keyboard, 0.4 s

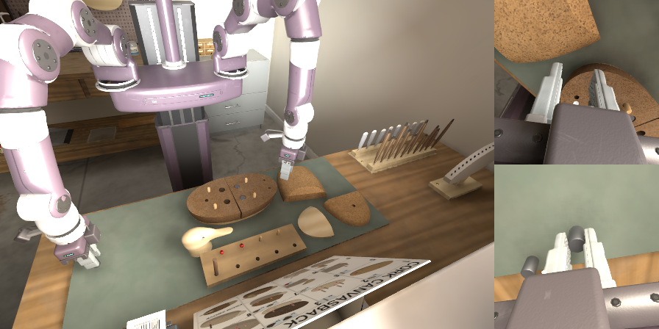R -383 589 286, 0 100 0, 35 0 -94, 19. L 155 522 570, 0 100 0, -41 0 -91, 33. Base. Camera 644, 3 65 76, 100 -4 0

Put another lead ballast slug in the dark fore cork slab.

R> d66 r20 w51 e9 x19
